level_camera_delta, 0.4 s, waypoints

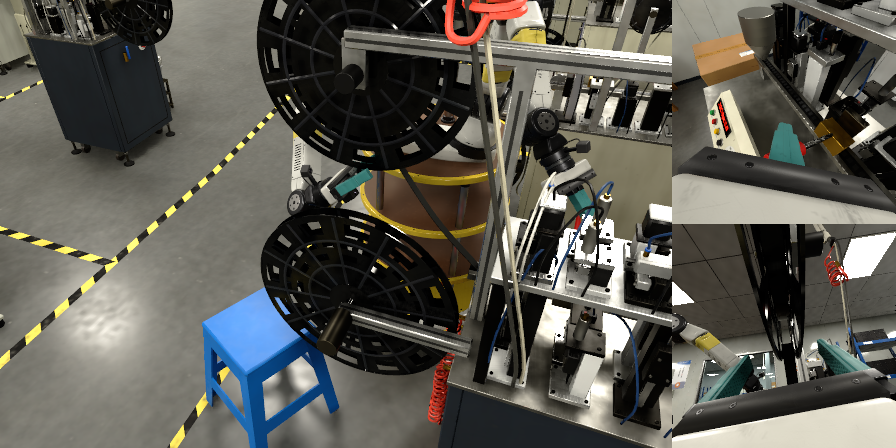R 78 624 1042, 69 -65 -31, -45 -5 -89, 110. L 579 746 951, 47 67 -58, -86 19 -48, 0. Camera 1810, -2 61 79, 100 3 0

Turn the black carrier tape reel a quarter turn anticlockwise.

R509473487489494467460 L509543514500500500500
